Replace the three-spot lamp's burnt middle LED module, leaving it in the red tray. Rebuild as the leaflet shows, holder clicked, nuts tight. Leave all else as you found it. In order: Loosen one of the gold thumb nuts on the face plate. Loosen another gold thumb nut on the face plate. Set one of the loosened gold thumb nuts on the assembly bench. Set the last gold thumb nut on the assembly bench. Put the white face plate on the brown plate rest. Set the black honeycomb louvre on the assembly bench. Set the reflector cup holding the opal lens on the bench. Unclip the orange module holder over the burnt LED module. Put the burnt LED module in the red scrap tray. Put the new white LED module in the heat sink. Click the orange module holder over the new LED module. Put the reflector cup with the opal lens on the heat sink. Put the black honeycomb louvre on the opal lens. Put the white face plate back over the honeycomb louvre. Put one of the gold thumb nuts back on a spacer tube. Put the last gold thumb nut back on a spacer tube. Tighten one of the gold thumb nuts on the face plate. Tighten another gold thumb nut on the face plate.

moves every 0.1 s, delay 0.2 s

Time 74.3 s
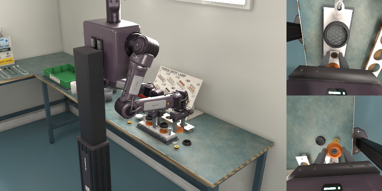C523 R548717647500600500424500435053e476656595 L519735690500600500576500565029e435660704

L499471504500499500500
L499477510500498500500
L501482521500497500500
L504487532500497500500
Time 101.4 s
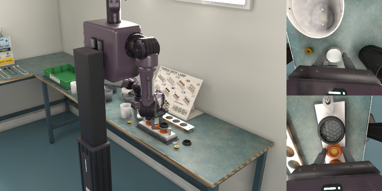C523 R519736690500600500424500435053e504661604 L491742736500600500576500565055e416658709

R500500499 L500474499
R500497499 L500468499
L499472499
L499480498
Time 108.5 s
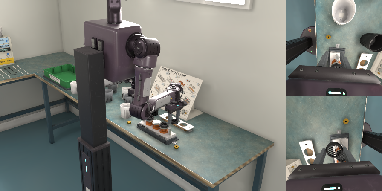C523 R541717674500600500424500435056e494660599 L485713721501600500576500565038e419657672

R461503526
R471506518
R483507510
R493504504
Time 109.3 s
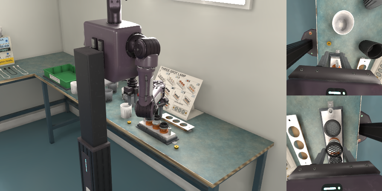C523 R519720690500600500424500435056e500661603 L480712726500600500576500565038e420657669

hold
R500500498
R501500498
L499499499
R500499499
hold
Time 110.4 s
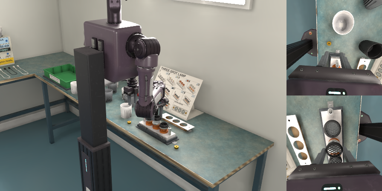C523 R519721690500600500424500435056e500661603 L480712726500600500576500566038e420657669

R500508499
R499506499
hold
hold
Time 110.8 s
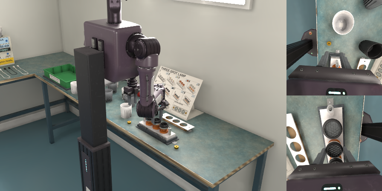C523 R519726690500600500424500435056e502661603 L480712726500600500576500566038e420657669

hold
R500502499500500500517
hold
hold
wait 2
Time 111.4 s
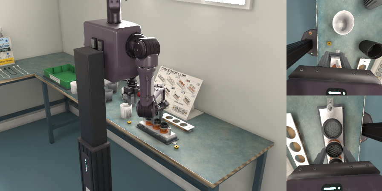C523 R519727690500600500424500435056e502661603 L480712726500600500576500566038e420657669

hold
R499494499
R500485499
R504480504
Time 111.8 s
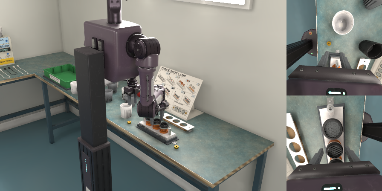C523 R519727691500600500424500435073e502661603 L480712726500600500576500566038e420657669

R511480510
R521484518500500500506
R532490527
R538495532
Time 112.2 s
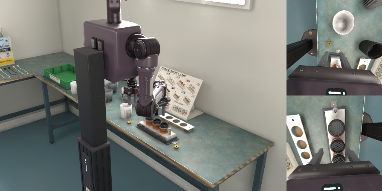C523 R523719694500600500424500435073e500661605 L480712726500600500576500566038e420657669

R540497534
R540500534
R538503533
R532507527
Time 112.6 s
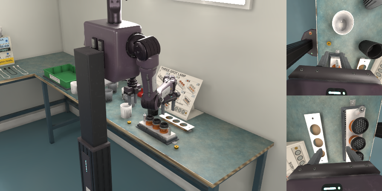C523 R540717708499600500424499435079e507659622 L480712726500600500576500566038e420657669

R524513519
R514521510
R506530503e508492511
R501532499
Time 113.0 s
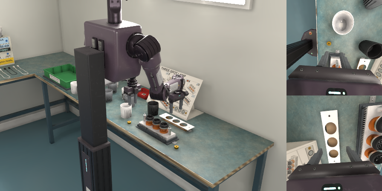C523 R552722719499600500424499435079e518652636 L480712726500600500576500565038e420657669

R499527498
R499517499
R500507499
hold
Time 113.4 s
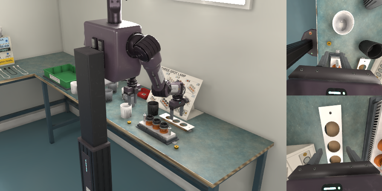C523 R553735720500600500424500435079e521649641 L480712726500600500576500566038e420657669

hold
hold
hold
R499507500
R499514500500499500500
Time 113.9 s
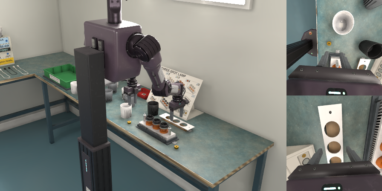C523 R553736720500600500424500435079e521649641 L480712726500600500576500566038e420657669

R499515500
R499513500
R499507499
hold
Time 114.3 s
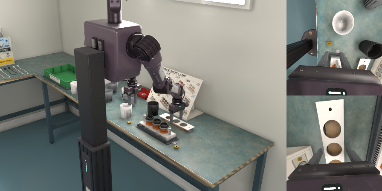C523 R553742720500600500424500434079e523646645 L480712726500600500576500566038e420657669

hold
R500498498500500500480
hold
hold
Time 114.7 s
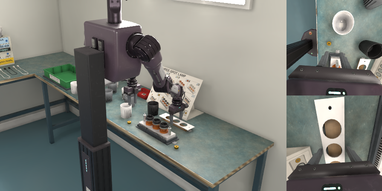C523 R553743720500600500424500434079e523645646 L480712726500600500576500565038e420657669

hold
R499499499
hold
R499498499
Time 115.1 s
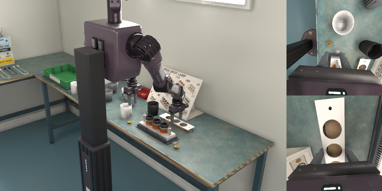C523 R553743720500600500424500434067e523645646 L480712726500600500576500566038e420657669

R499490499
R500479499501500500490
R500465498
R499456497
R498459497
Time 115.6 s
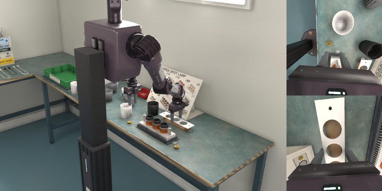C523 R553739721500600501425500434067e522647643 L480712726500600500576500566038e420657669

R495467494
R486476487499500500500
R477483479
R468490471
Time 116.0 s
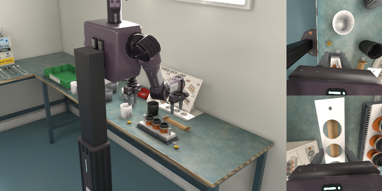C523 R552722719500600501425501434067e518652636 L480712726500600500576500566038e420657669

R461495465
R458499462
R459500463500501500500
R462504466
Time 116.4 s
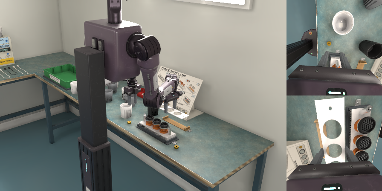C523 R539717708500600501424500434067e508659623 L480712726500600500576500566038e420657669

R466507470
R476510479
R488511489
R495508496
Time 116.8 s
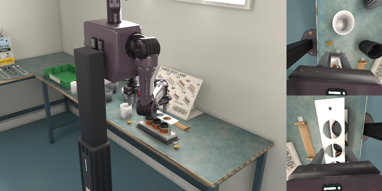C523 R522719693500600501424501435067e501661605 L480712726500600500576500566038e420657669

hold
hold
hold
R499502498
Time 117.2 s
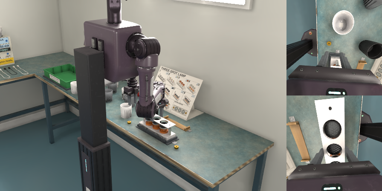C523 R519722690500600500424500435067e501661602 L480712726500600500576500566038e420657669

R500506498500499500500
R500508499
R500507500
R500506499
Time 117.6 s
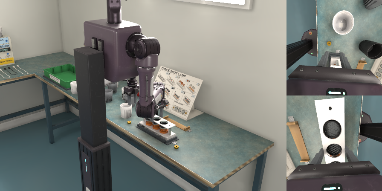C523 R519723690500600500424500435067e501661602 L480712726500600500576500566038e420657669

R500505499
R499503499
hold
hold
